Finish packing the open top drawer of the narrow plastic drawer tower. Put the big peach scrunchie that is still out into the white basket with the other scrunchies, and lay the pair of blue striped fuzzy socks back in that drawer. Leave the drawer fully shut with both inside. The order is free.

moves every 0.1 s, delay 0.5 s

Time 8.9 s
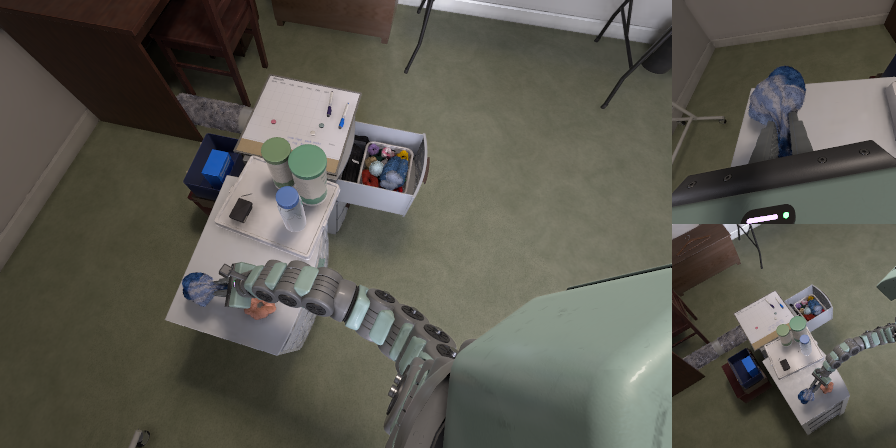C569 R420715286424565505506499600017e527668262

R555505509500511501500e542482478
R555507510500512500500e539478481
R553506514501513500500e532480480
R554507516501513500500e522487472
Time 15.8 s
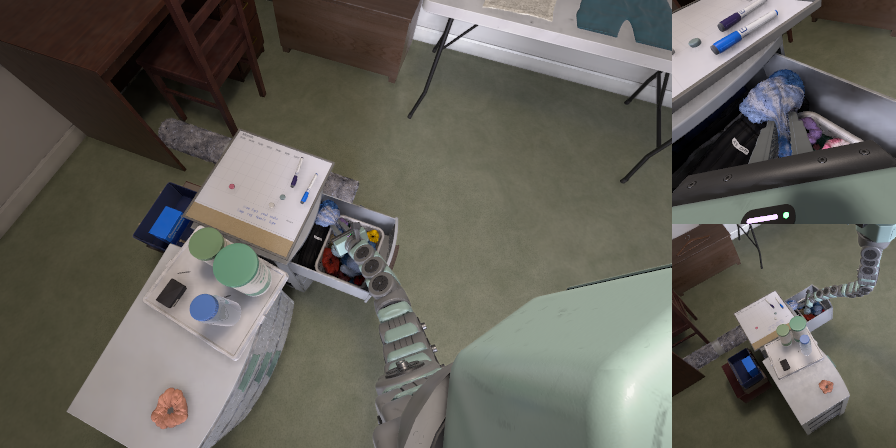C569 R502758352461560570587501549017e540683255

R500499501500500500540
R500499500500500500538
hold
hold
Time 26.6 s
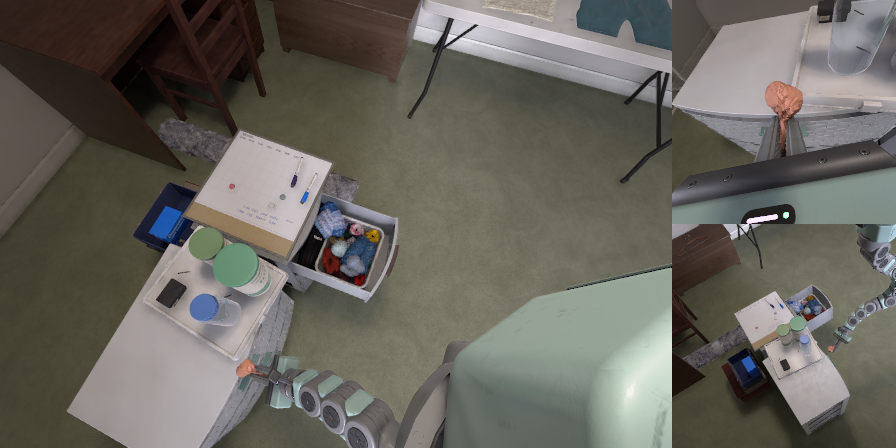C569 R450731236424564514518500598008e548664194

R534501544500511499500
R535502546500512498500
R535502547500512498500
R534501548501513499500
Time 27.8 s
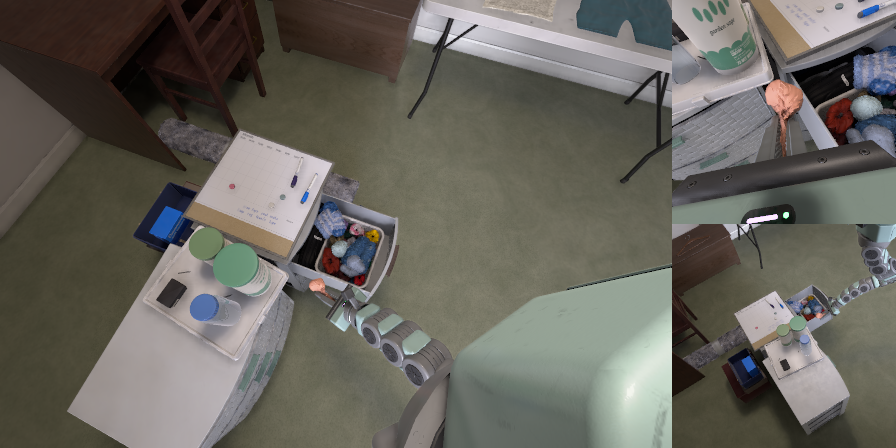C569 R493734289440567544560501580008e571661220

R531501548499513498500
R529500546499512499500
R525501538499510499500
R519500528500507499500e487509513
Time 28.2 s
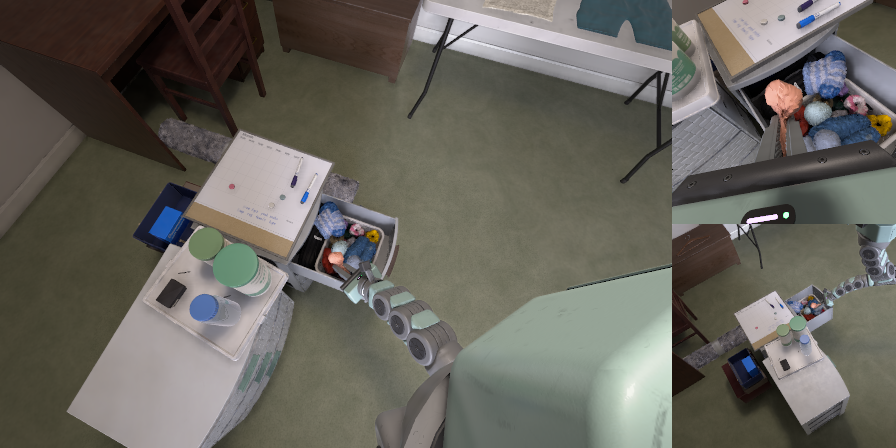C569 R507735310449569552572501569008e569663226

R510500515500505499500e487508505
Re493504502
hold
hold
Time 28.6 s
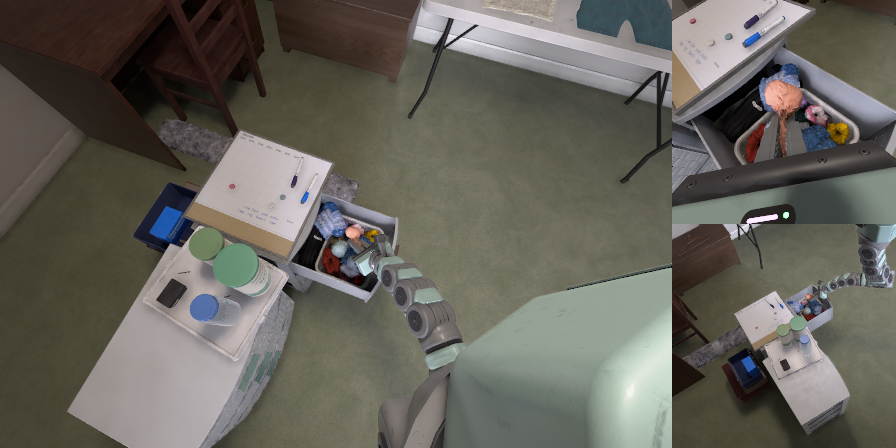C569 R520736330460570559584501555008e565668236

R500501500
R499509503499500500500
R497518507498500499500
R496528510496500497500
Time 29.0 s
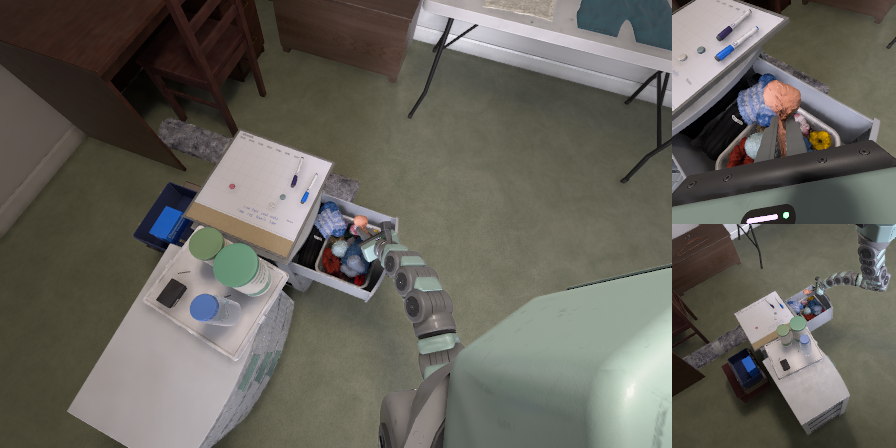C569 R525736338466571562587500548008e560670239

R496534510495500497500
R496532509496500497500
R497529506497500498500
R498526502
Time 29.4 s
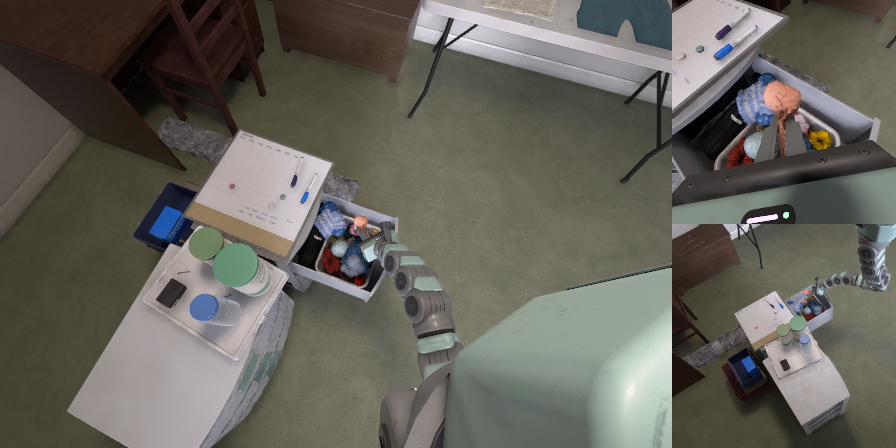C569 R525737339466571561587500548008e560671240

R500523502499501499500
R499520501
R499518500500500500540
R501511500500500500540
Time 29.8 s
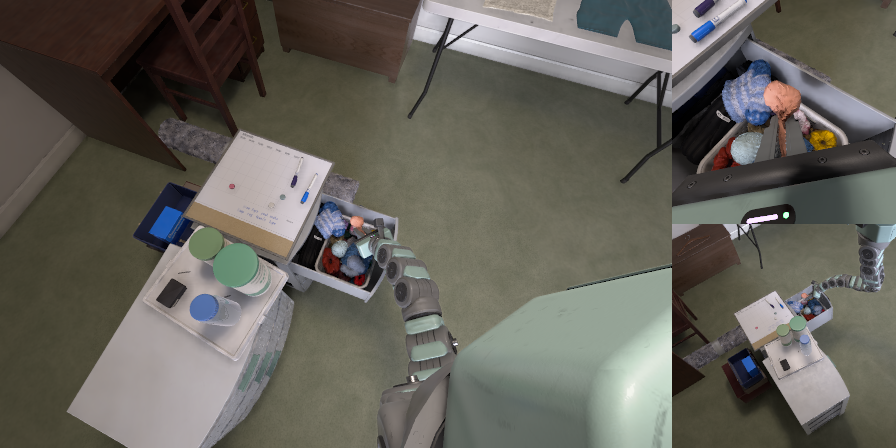C569 R523750343468575557587500549008e555676249

R502504499500500499540
R500499500500500499540
R499500500500500500540
R500500500500500500540
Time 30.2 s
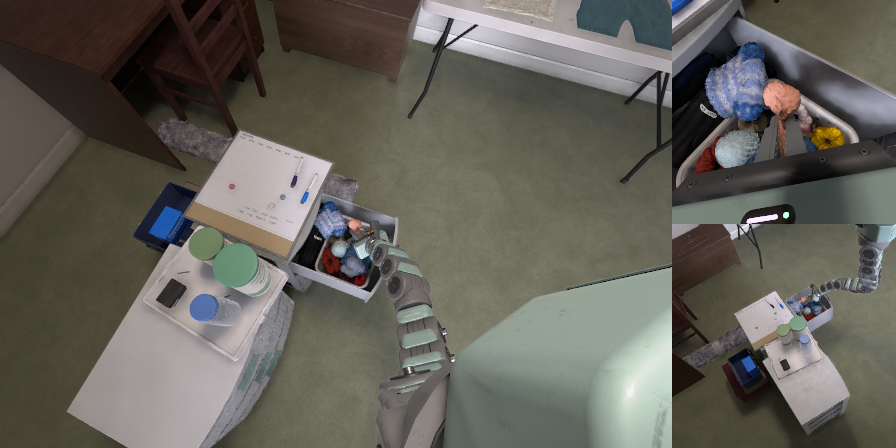C569 R522762344468576556587500549008e551680254

R500500500500500500540
R500500500500500500540
R500500500500500500540
R500500500500500500540
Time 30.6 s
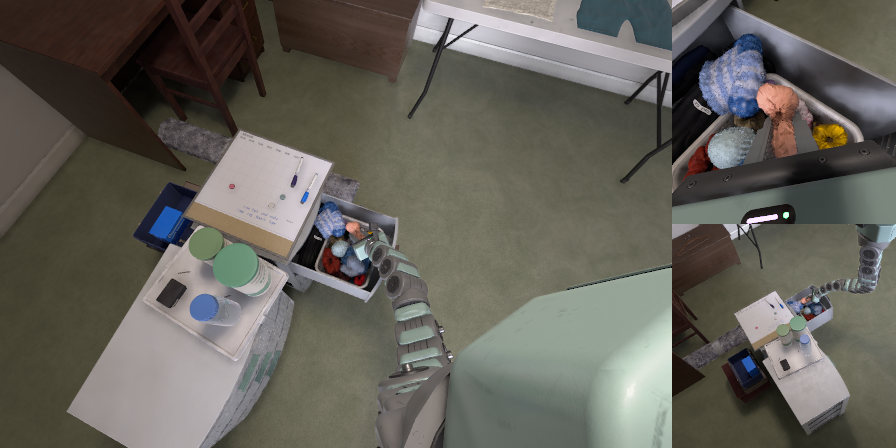C569 R522763344469577556587500549034e551680254

R500500500500500500540
R500500500500500500533
hold
hold
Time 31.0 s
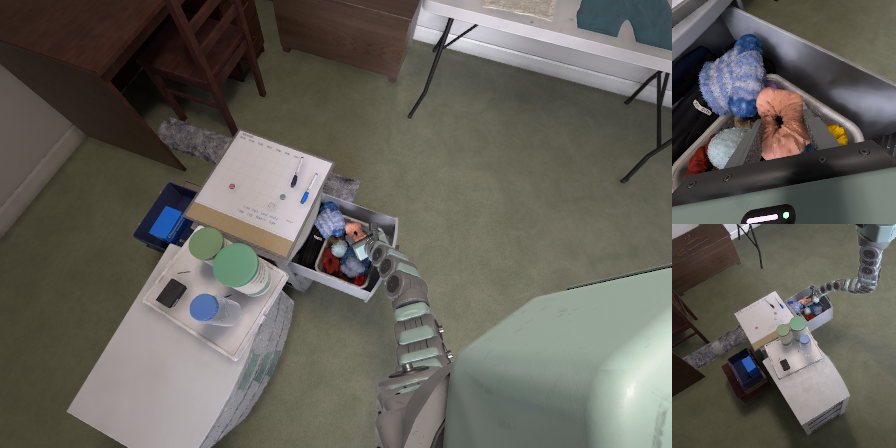C569 R522763344469576556587500549064e551680254

hold
hold
hold
hold
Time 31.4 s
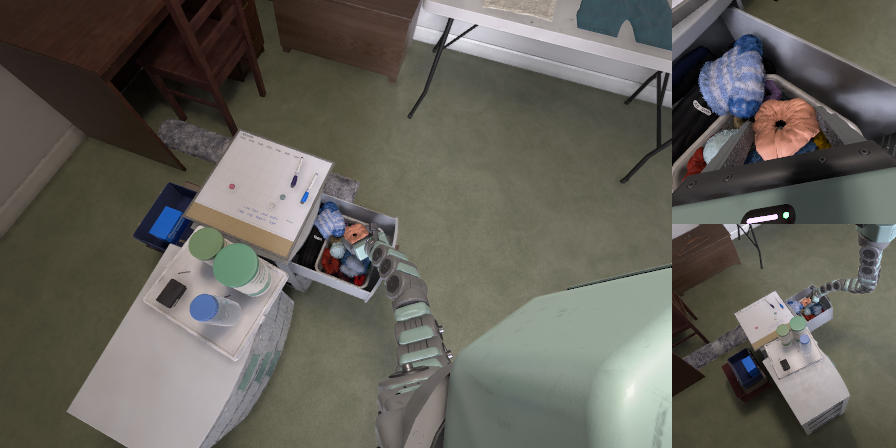C569 R522763344469576556587500549096e551680254

R501491498
R502481495
R505474492
R507469491500500500496e516487484
R514469488501500501500
R521471483501500501490
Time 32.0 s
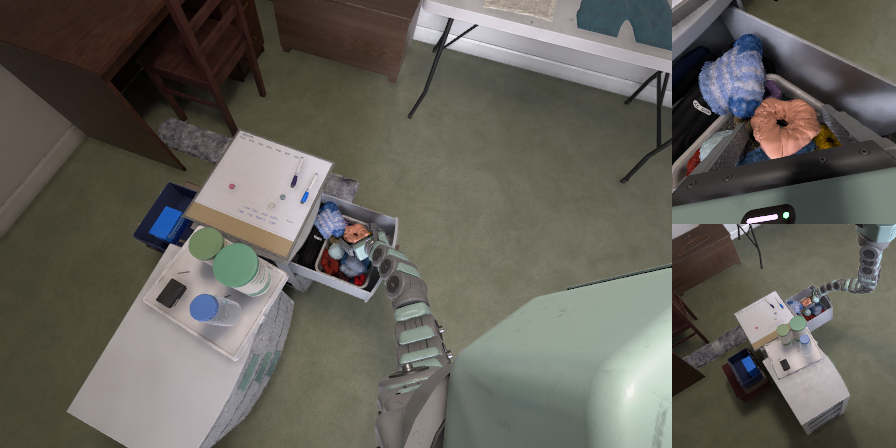C569 R522763344469576556587500549110e551680254

R529476477502500502500
R535482475502500502460
R540489472502500502500
R541493472503500502460
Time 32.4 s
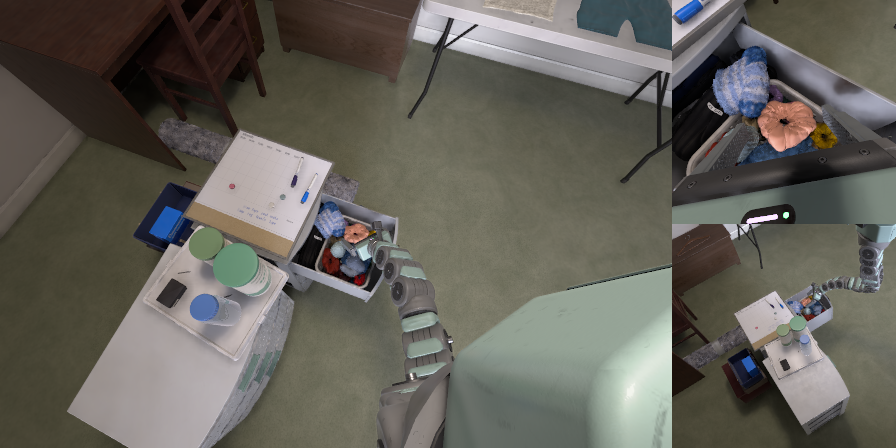C569 R525751340469577556587499549110e557674246

R543497472504501502460
R543501471503501502460
R541509472503501502460
R538518476503501501460
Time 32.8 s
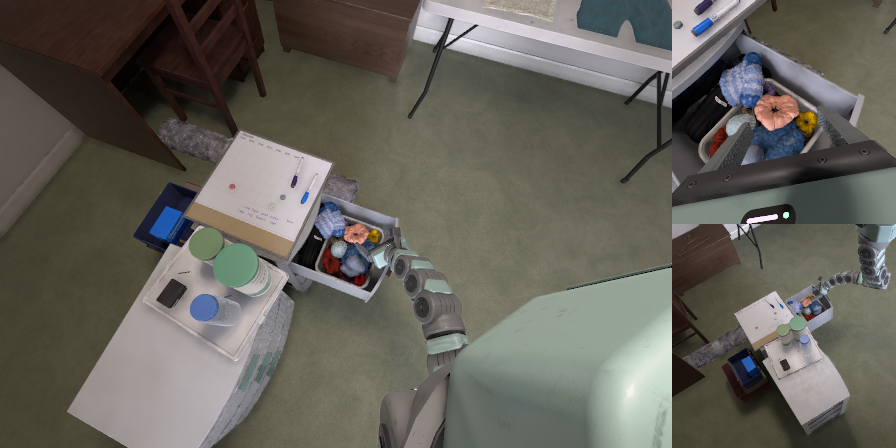C569 R538742330468575558587500548087e570666234

R525531483503500501460
R514542491502500500463
R502545498501500500500
R496542500501500500500
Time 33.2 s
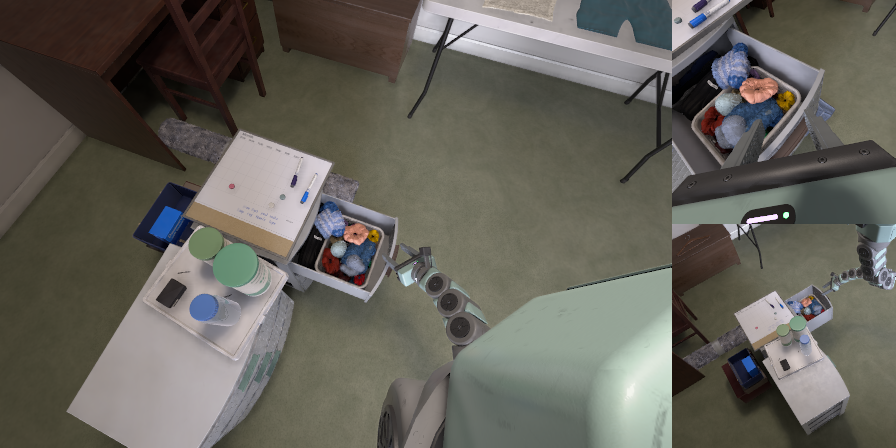C569 R554741319466572561588500548055e575663225

R488531504
R483521506
R481511506
R484505504
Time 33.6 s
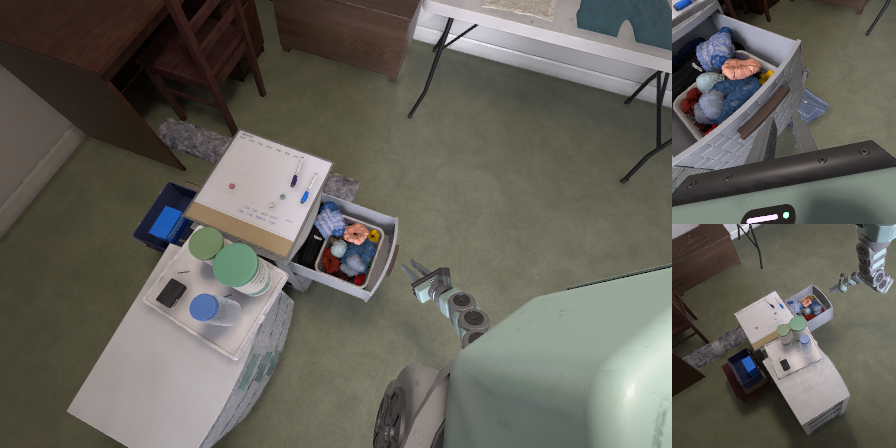C569 R565753312465568565588500547019e571672222

R490501502
hold
hold
R501500501
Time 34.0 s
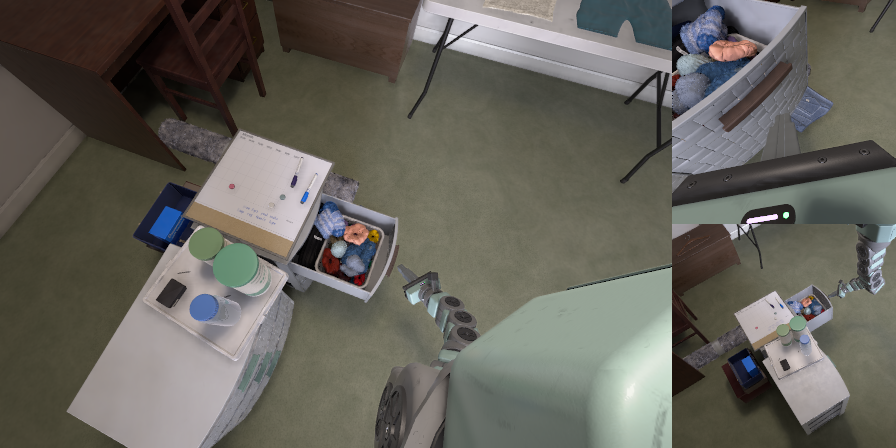C569 R560768314465566566588500547000e564681231

hold
R499500501
R493500503
R487500505
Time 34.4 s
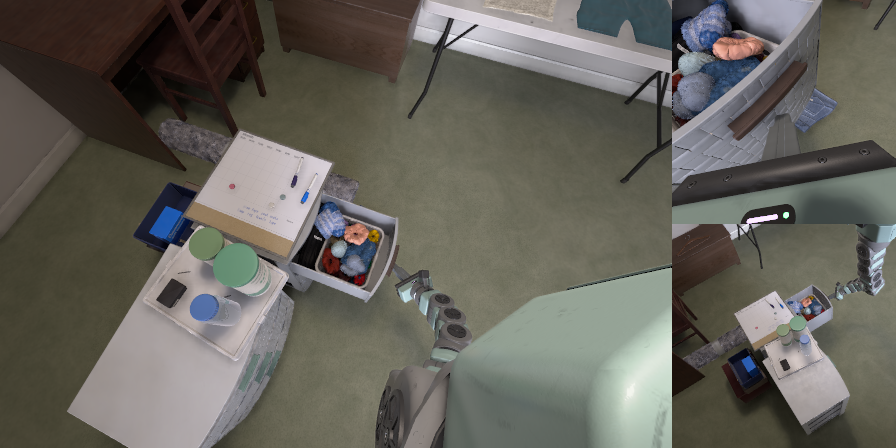C569 R556768314465567565588500547000e563681230

R483499507
R481499508
R479499509500499501500
R478500509500498501500
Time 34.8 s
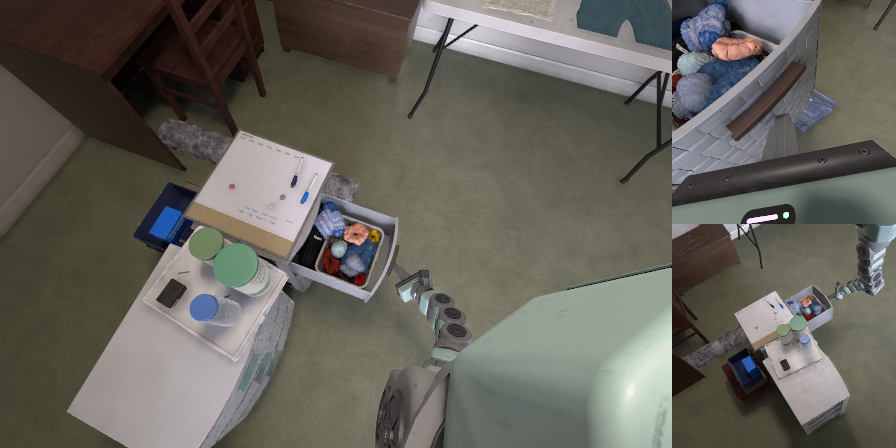C569 R556769315465567565588500547000e562681231

R473500511501496501500
R466500513501493501500
R460499516501492501500
R456499517501493501500
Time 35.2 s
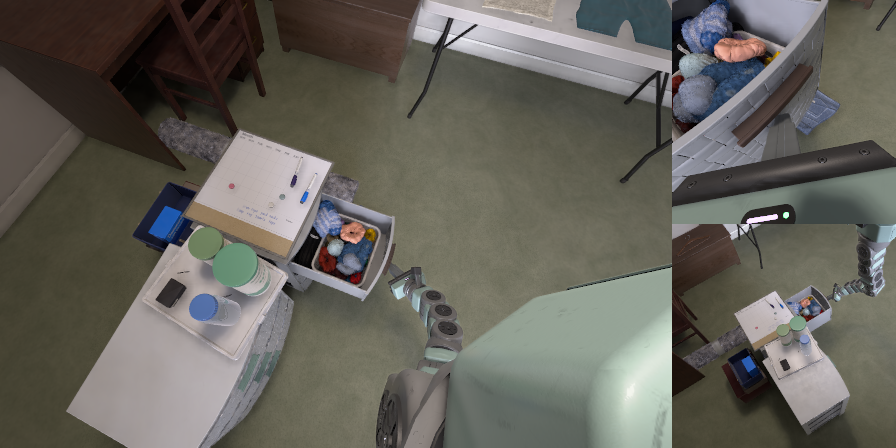C569 R550769317465567565588500547000e560682231

R454499517501494501500
R455499517501493501500
R456499517500493501500
R456500517500494500500
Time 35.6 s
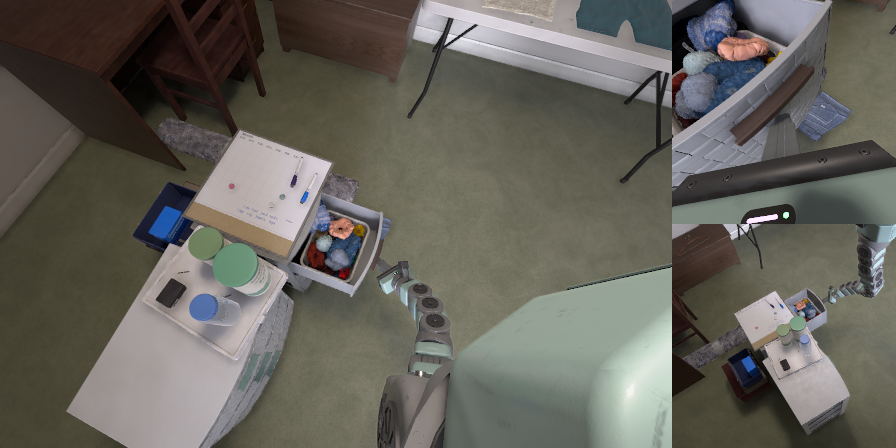C569 R537769323460567563584500554000e555683237

R458499516501493501500
R461499514501492501500
R470499511501494501500
R477499508
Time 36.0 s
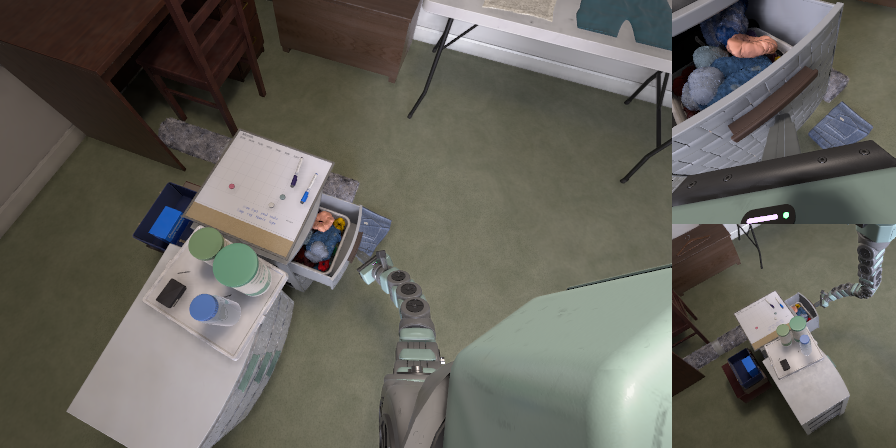C569 R520769329454566560579500561000e549685243

R482499507500499501500
R483499506500499500500
R483500507
R483500507
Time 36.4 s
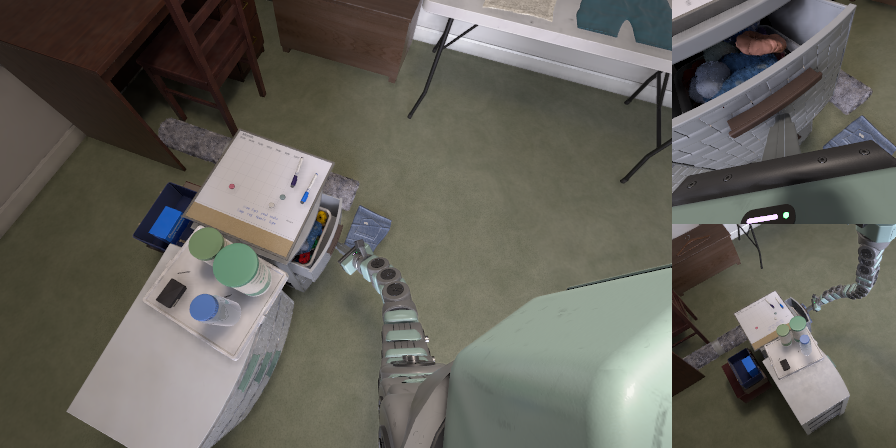C569 R502769336448565555573500569000e542685253

R484499506
R487499505
R492499503
hold
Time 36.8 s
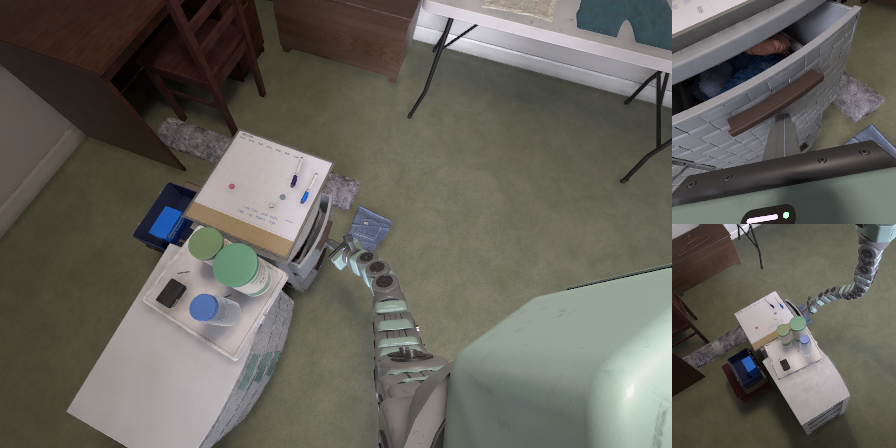C569 R493769340446565554571500571000e536685258

hold
hold
R499500501
R497500501
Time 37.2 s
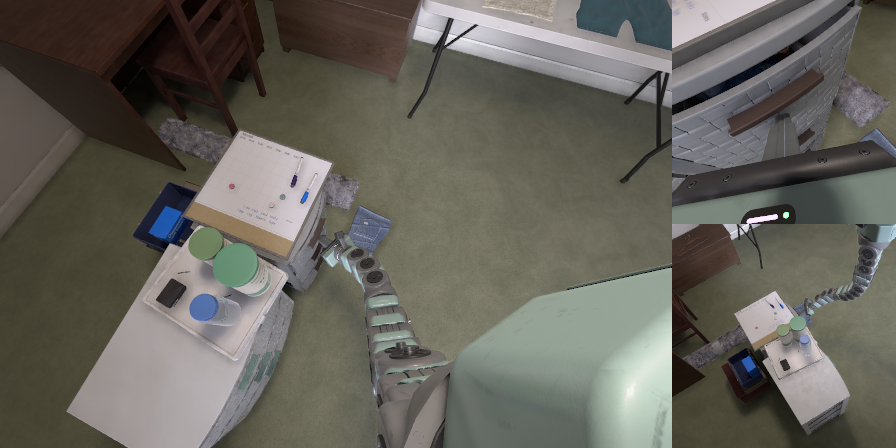C569 R487769342446565554571500571000e533685260

R496500502
R495500502
R494500503
R493500503
R498499501
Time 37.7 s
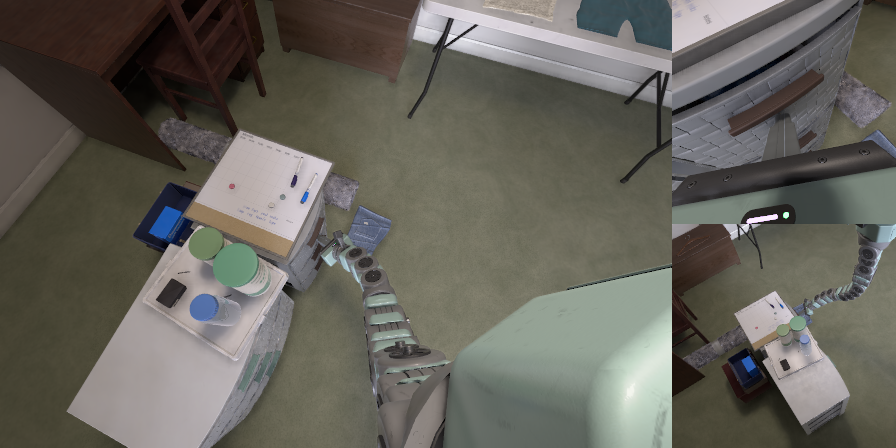C569 R487769343446565554571500571000e533685261

hold
R498500501
hold
hold
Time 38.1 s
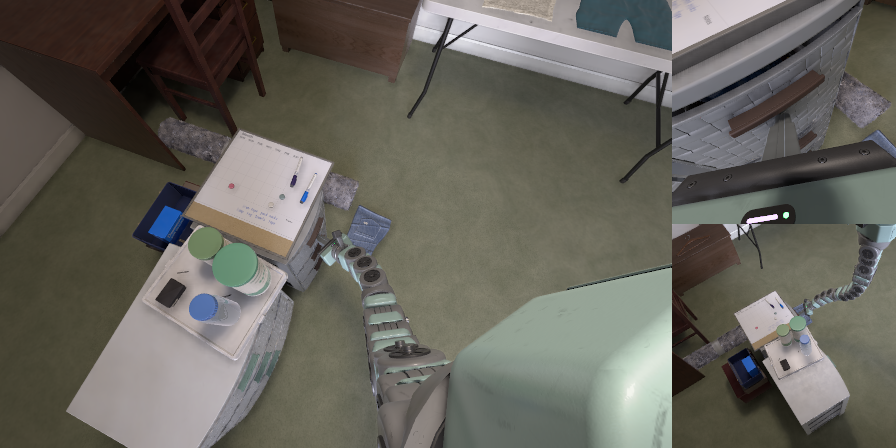C569 R486768343446565554571500571000e532685261

hold
R505499496500500500540
R513497492500500500540
R523494486500500500540
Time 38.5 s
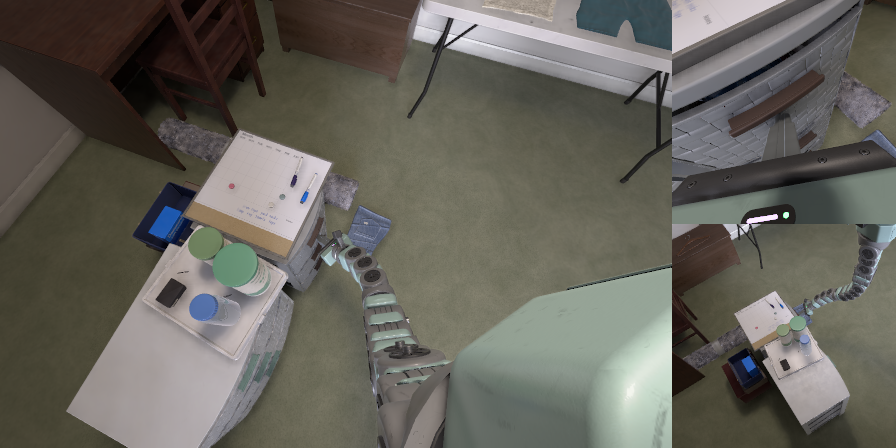C569 R486768343446565554571500571000e533685261

R528490483499500500540
R528486482499500500540
R525485482499500499540
R523483483500500499540
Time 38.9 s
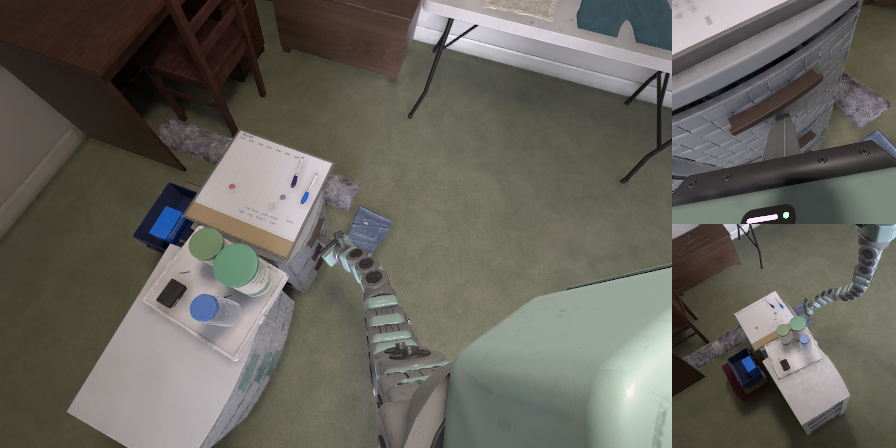C569 R488768342446564554571500571000e534685260

R522484483500500500540
R519487486500500500540
R514490490499499500540
R507494495500500500540
